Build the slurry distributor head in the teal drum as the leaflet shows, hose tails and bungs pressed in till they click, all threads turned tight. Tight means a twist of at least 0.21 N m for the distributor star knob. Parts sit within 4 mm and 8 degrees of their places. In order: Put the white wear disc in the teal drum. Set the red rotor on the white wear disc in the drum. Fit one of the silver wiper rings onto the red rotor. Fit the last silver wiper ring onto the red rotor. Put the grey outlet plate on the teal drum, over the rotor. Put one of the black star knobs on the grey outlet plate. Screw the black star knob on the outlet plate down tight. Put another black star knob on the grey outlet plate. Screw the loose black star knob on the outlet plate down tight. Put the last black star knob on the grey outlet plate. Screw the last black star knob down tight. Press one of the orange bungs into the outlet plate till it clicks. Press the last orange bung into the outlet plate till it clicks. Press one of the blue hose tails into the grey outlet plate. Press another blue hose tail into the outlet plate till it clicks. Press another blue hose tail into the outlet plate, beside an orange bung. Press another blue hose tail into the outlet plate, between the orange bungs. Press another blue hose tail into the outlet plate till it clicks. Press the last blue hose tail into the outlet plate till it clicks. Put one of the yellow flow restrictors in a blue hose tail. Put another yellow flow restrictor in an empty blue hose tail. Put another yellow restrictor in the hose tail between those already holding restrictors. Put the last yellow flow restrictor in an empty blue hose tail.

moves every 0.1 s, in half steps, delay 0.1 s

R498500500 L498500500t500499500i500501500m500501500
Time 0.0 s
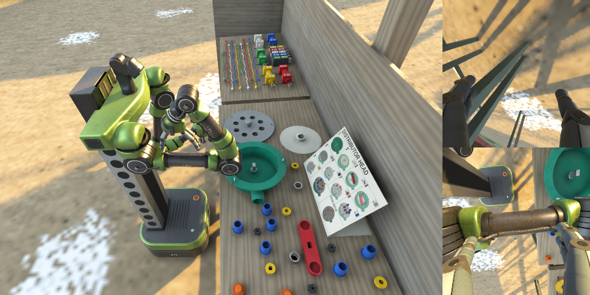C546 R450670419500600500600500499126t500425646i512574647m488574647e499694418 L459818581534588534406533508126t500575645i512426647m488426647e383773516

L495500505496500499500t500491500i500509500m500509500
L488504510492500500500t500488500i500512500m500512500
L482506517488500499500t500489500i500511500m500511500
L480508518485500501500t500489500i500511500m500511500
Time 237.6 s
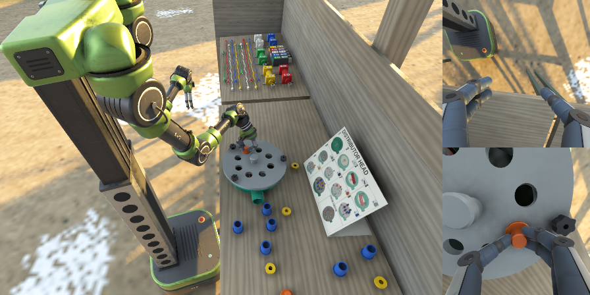C546 R521736474495600503412494547014t500486643i512517645m488518645e466664407 L441712555500600500495500600079t500549645i512453647m488452647e407671460

hold
Rt500531481i500473488m500470486
Rt500526486i500478491m500475490
Rt500528484i500476490m500473488
Rt500524487i500480492m500478491
R498500498t500509497i500493498m500492498
Rt500499500i500501500m500501500
Rt500498500i500502500m500502500
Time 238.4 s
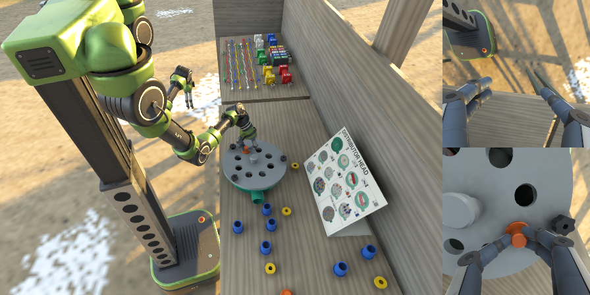C546 R521736474495600503412494547016t500485643i512517645m488519646e466664407 L441712555500600500495500600079t500549645i512453647m488452647e407671460

Rt500497500i500503500m500503500
R498498498t500497500i500504500m500503500
R498492498t500485501i500514501m500512500
R498472498t500477502i500522501m500521500
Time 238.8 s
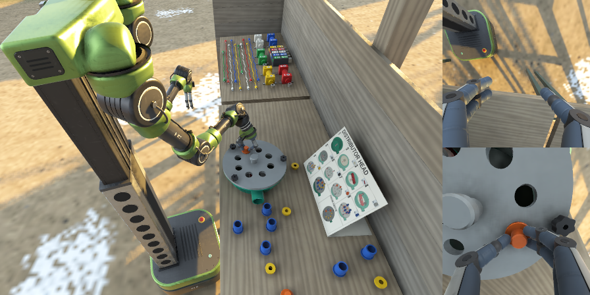C546 R520736474495600503412495547023t500481644i512521646m488523646e466664407 L441712555500600500495500600079t500549645i512453647m488452647e407671460

R498450491500502500500i500518501m500517500
R504430462500506498500t500487501
R508424424500510498500
R515440383498512498500
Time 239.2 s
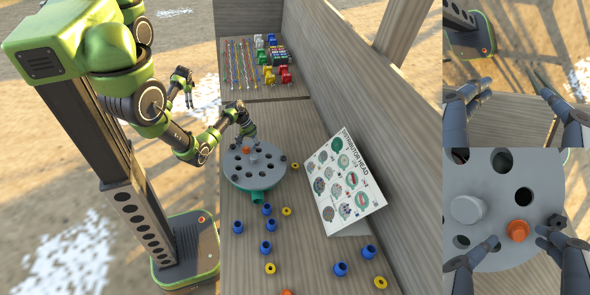C546 R521730473496600503412495548062t500461646i512539647m488540646e465665405 L441712555500600500495500600079t500549645i512453647m488452647e407671460

R520462353498514498500
R523482335498514498500t500499500
R525494329498514498500
R525498329497514497500
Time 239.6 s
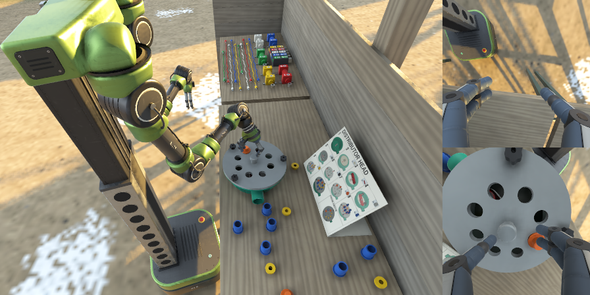C546 R524722453497600503416496554065t500459646i512540647m488541646e460670391 L441712555500600500495500600079t500549645i512453647m488452647e407671460

R525500329497514497500
R525500329497516497500
R523500329497516497500
R523500329497516497500
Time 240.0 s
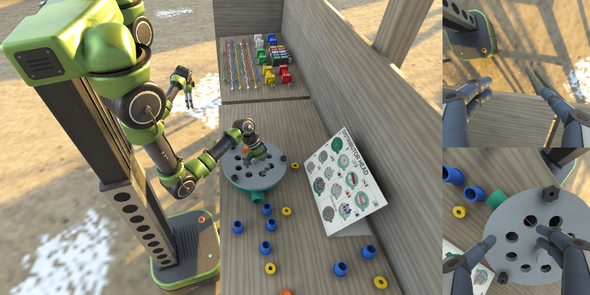C546 R529722422499600502421497561065t500458646i512540647m488541646e449673375 L441712555500600500495500600079t500549645i512453647m488452647e407671460

R523502329495514497500
R525508329495514497500
R525514329497514497500
R525520329497514497500
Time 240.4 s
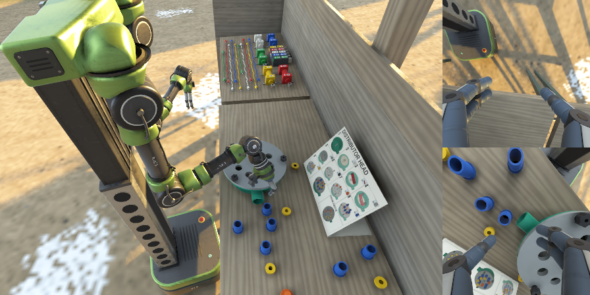C546 R533722394500600501426499568065t500458646i512540647m488541646e442673370 L441712555500600500495500600079t500549645i512453647m488452647e407671460

R524526331498514500500
R524530331498516500500
R524534331498516500500
R524534331498516498500
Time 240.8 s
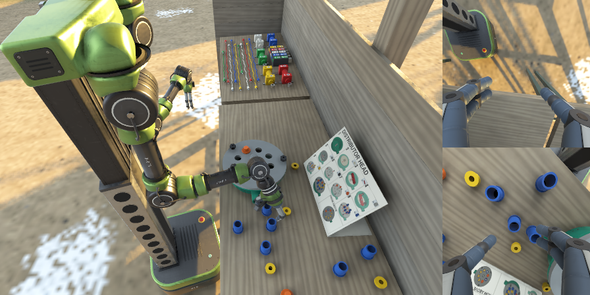C546 R538727368500600501432499573065t500458646i512540647m488541646e441673371 L441712555500600500495500600079t500549645i512453647m488452647e407671460

R524536331498514498500
R524534331498514500500
R524536331498514500500
R526534332496516499500
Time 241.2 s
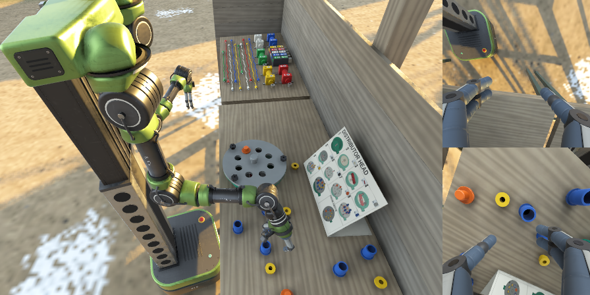C546 R541732344500600501438499578065t500458646i512540647m488541646e445673371 L441712555500600500495500600079t500549645i512453647m488452647e407671460

R525538336496514499500
R522542351498514500500
R519548375498512500500
R512552415
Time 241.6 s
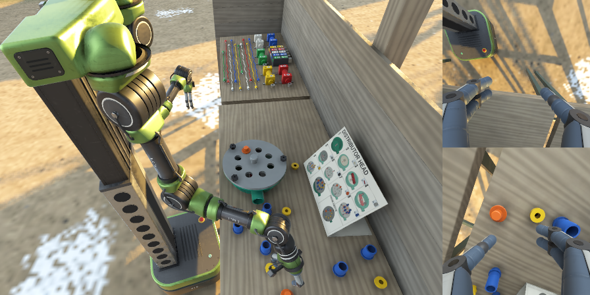C546 R546738318500600501444499583065t500458646i512540647m488541646e457672366 L441712555500600500495500600079t500549645i512453647m488452647e407671460

R508550455
R502536482
hold
hold
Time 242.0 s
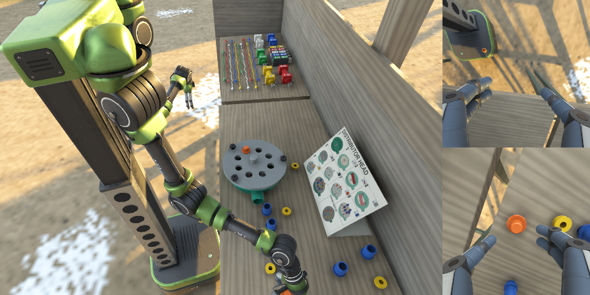C546 R547746307500600500447500585065t500458646i512540647m488541646e464671362 L441712555500600500495500600079t500549645i512453647m488452647e407671460

hold
hold
hold
R498514502500502500500t500504500i500496500m500496500
R496530501t500512500i500488500m500488500
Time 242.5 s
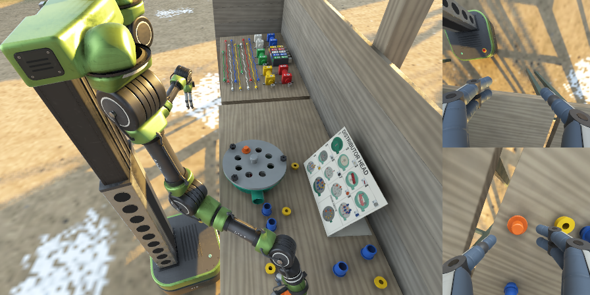C546 R547747307500600500447500585065t500458646i512540647m488541646e464671361 L441712555500600500495500600079t500549645i512453647m488452647e407671460

R496544501
R496550501t500512500i500488500m500488500
R498542502t500512500i500488500m500488500
R498530500500500498500t500513500i500488500m500488500
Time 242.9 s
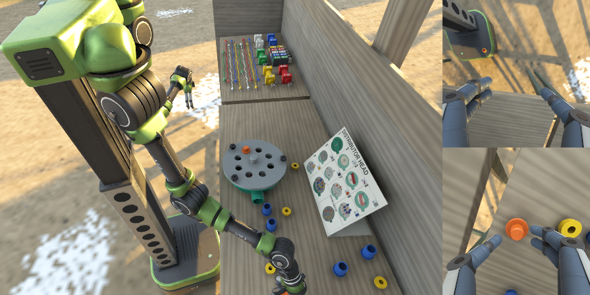C546 R547754308500600500448500585040t500471646i512528647m488528646e466670360 L441712555500600500495500600079t500549645i512453647m488452647e407671460

R498516500t500513500i500488500m500488500
Rt500503500i500496500m500495500
Rt500511496i500491497m500492498
Rt500524487i500481492m500481492
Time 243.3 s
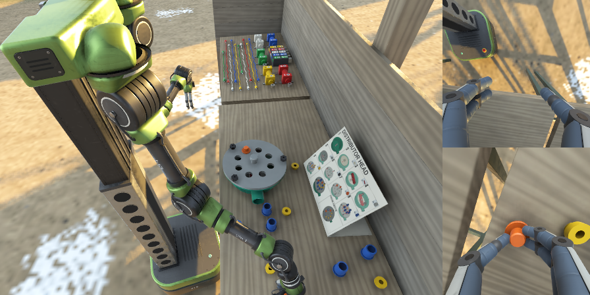C546 R547757307501600500448500585019t500482646i512518647m488519647e467670360 L441712555500600500495500600079t500549645i512453647m488452647e407671460

Rt500536477i500471486m500471486
Rt500535477i500470485m500470485
Rt500530483i500473487m500473487
Rt500523489i500477490m500477490
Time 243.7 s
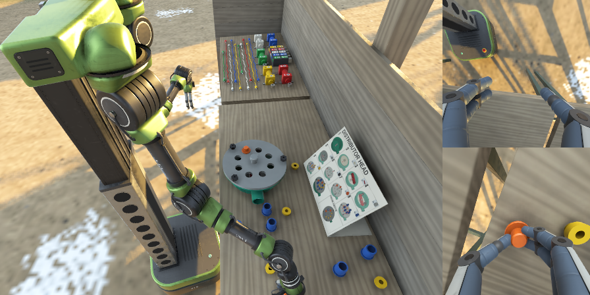C546 R547757307500600500448500585014t500486643i512517646m488518646e467670360 L441712555500600500495500600079t500549645i512453647m488452647e407671460

hold
hold
hold
R496498501
hold
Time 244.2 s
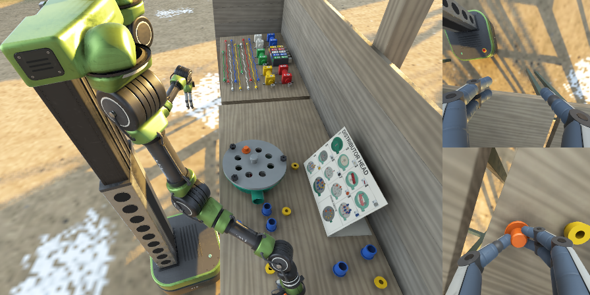C546 R547757307501600500448500585015t500485643i512517646m488518646e466670360 L441712555500600500495500600079t500549645i512453647m488452647e407671460

hold
hold
hold
R498476500
R499452506
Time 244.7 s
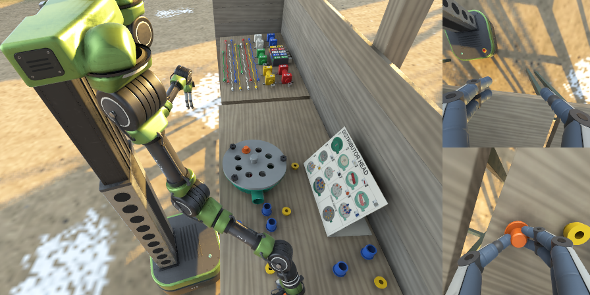C546 R547757308500600500448500585015t500485643i512517646m488518646e466670360 L441712555500600500495500600079t500549645i512453647m488452647e407671460

R500426531500498500500
R500412566502496502500
R501420607502492502500
R501436637503492503500t500526486i500475488m500474487
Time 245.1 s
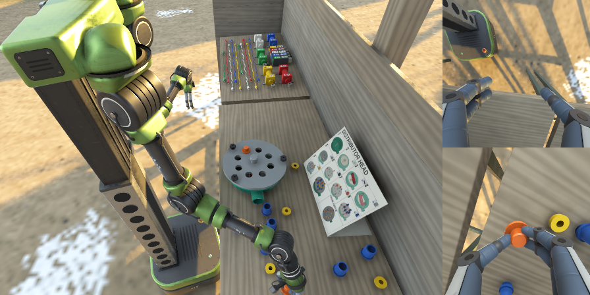C546 R547744316500600500446500584015t500485643i512517646m488518646e460672365 L441712555500600500495500600079t500549645i512453647m488452647e407671460

R501454656503492503500t500530483i500472486m500471485
R501464664504492501500t500533480i500469484m500468483
R501468666504492501500
R501470666504492501500
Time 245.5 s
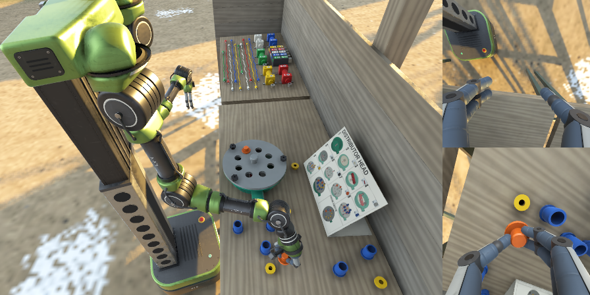C546 R548738338499600501443498582014t500485643i512516646m488517646e455673369 L441712555500600500495500600079t500549645i512453647m488452647e407671460

R501470666503492503500
R502472668503492503500
R502472668503492503500
R502474668505492503500
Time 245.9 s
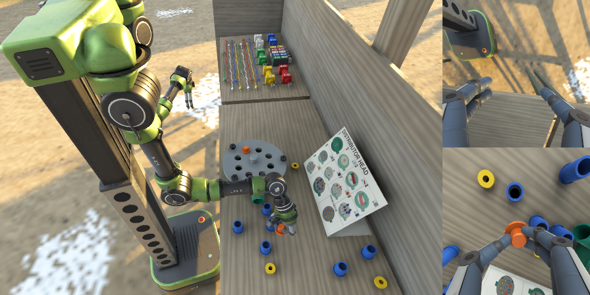C546 R548733368498600502439497579014t500486643i512516646m488517646e453673372 L441712555500600500495500600079t500549645i512453647m488452647e407671460

R502478668504492501500
R502482670504492501500
R502486670502492500500
R502488670502492500500
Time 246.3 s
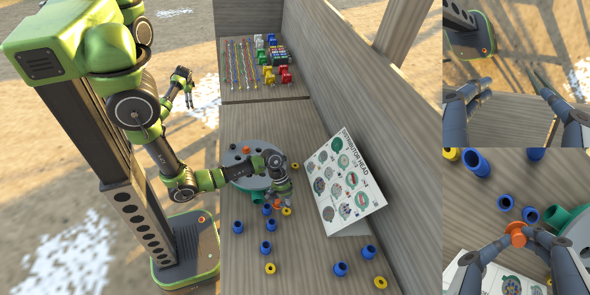C546 R548730395497600503435496576014t500486643i512516646m488517646e458672376 L441712555500600500495500600079t500549645i512453647m488452647e407671460

R502490670502492500500
R502492670502492500500t500532481
R502492670502492500500
R500492668502492500500
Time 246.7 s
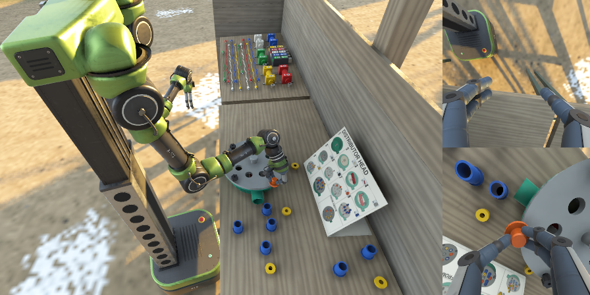C546 R549729419497600503432496574014t500485643i512516646m488517646e465670383 L441712555500600500495500600079t500549645i512453647m488452647e407671460

R500490668502492500500
R499490664502492500500
R500494651502492500500
R500498631502494500500
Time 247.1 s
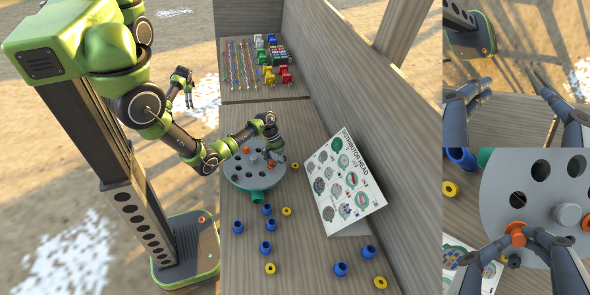C546 R549728449496600503429496570014t500485643i512516646m488517646e476663401 L441712555500600500495500600079t500549645i512453647m488452647e407671460

R500506596502496500500
R499512563
R499512533
R499508514t500527486i500473486m500472485
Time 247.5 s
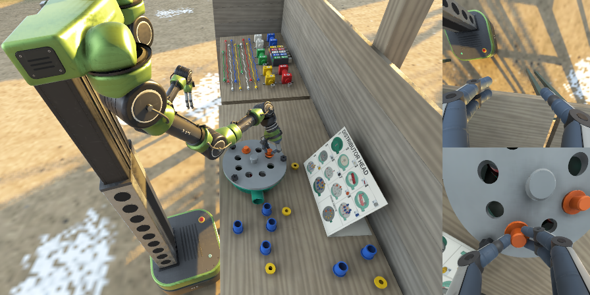C546 R549730463496600503428495569014t500485643i512516646m488517646e481657410 L441712555500600500495500600079t500549645i512453647m488452647e407671460

Rt500522490i500477489m500476488
Rm500476489
R498498498i500478490
hold
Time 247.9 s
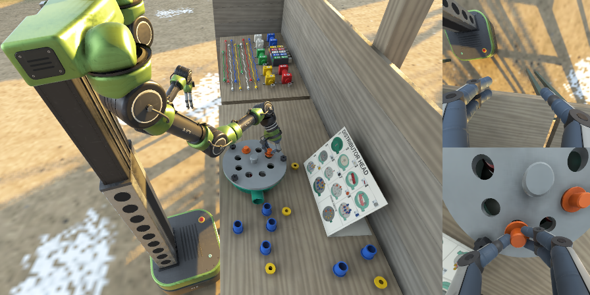C546 R549730463496600503428495569015t500484644i512516646m488517646e482656411 L441712555500600500495500600079t500549645i512453647m488452647e407671460

R497500497
R495504497500500498500
R495508497501500496500
R495512497
R497514497
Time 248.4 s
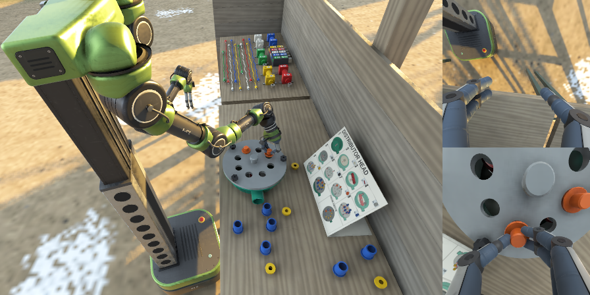C546 R549731463497600503428496569015t500484644i512516646m488517646e481657411 L441712555500600500495500600079t500549645i512453647m488452647e407671460

R497514497
R498514498
R498514498
R498514498
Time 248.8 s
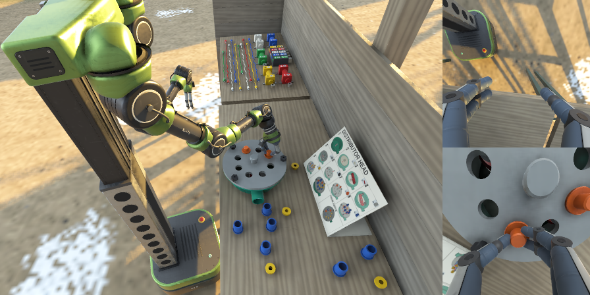C546 R549734463498600503428496569015t500484644i512516646m488517646e481657411 L441712555500600500495500600079t500549645i512453647m488452647e407671460

R498512498
hold
hold
Rt500526487i500476488m500474487
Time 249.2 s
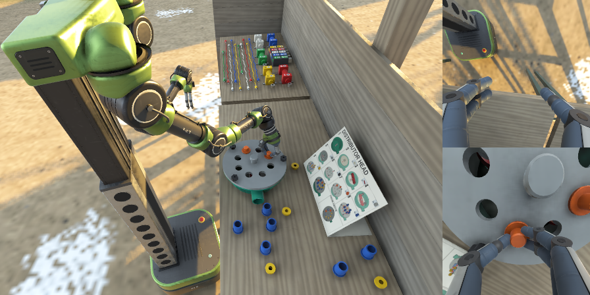C546 R549735463498600504428496569014t500485644i512516646m488517646e482656411 L441712555500600500495500600079t500549645i512453647m488452647e407671460

Rt500529484i500473486m500472485
Rt500532481i500470484m500469483
Rt500533481
R498508498
R498516498
R498522498
R498528498
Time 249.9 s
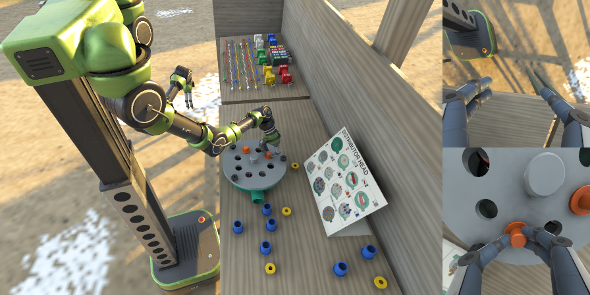C546 R549736463498600504428496569014t500485644i512516645m488517645e482656412 L441712555500600500495500600079t500549645i512453647m488452647e407671460

R498530498t500534478i500471486m500471486
hold
R497522497
R497512497
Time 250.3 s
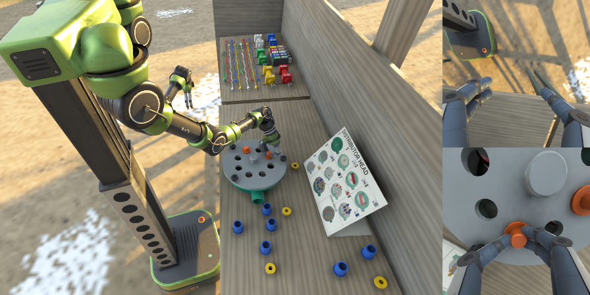C546 R549736463498600504428496569014t500485643i512516645m488517645e483655412 L441712555500600500495500600079t500549645i512453647m488452647e407671460

R497504497
R497496497
R497494497
hold
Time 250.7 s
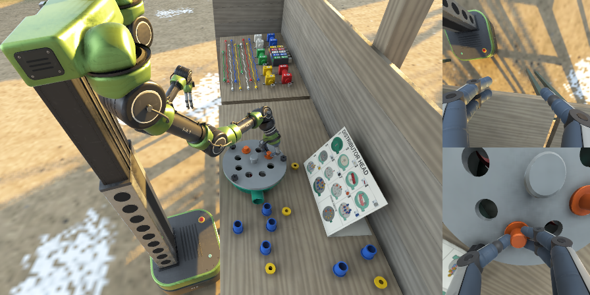C546 R549736463497600504428496569014t500485643i512516645m488517645e482656411 L441712555500600500495500600079t500549645i512453647m488452647e407671460

hold
Rt500531481i500473487m500473487
Rt500528485i500477490m500476490
Rt500531482i500474488m500474488
Rt500522490i500482493m500482493
Rt500505498i500495499m500495499
R498498498t500499500i500501500m500501500
R498498498t500498500i500502500m500502500
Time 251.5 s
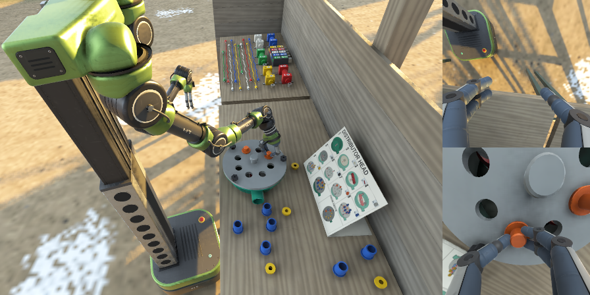C546 R549736463498600504428496569015t500484644i512516646m488517646e481656411 L441712555500600500495500600079t500549645i512453647m488452647e407671460

R498498498t500498499i500503499m500503499
R498496498t500495500i500507500m500505500
R498488498t500483501i500517500m500516500
R498468498t500475501i500524500m500523500
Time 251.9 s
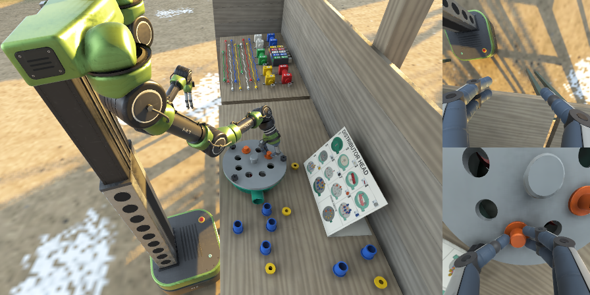C546 R549736463498600504428496569022t500481644i512520646m488521646e482656411 L441712555500600500495500600079t500549645i512453647m488452647e407671460

R492448488500502500500t500474501i500524500m500524500
R480430459500508500500i500517500
R463426424498516500500m500509500
R445444388498520500500
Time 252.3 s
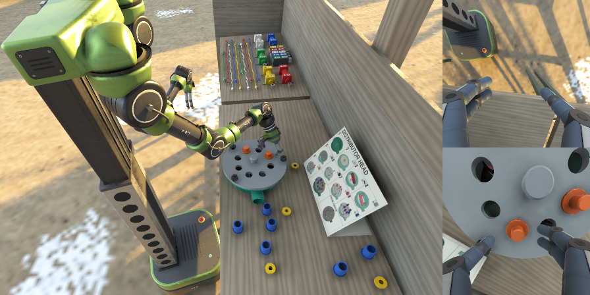C546 R548729462498600504428496570073t500454645i512544646m488544646e479659409 L441712555500600499495500600079t500549645i512453647m488452647e407671460

R432466362496522499500
R424486349496524499500
R421496344494524499500
R421504344494524499500
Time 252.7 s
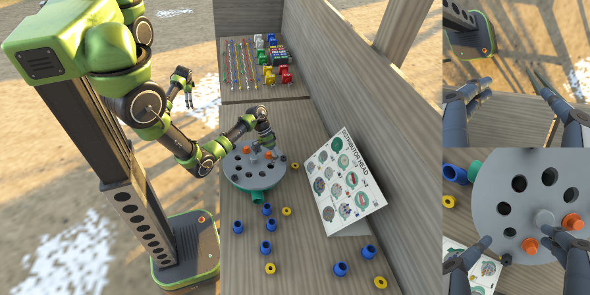C546 R537721440499600503438498579080t500451645i512548646m488548646e464670389 L441712555500600500495500600079t500549645i512453647m488452647e407671460

R421512344496524499500
R423520346498524500500
R423528346498524500500
R422534348498524500500
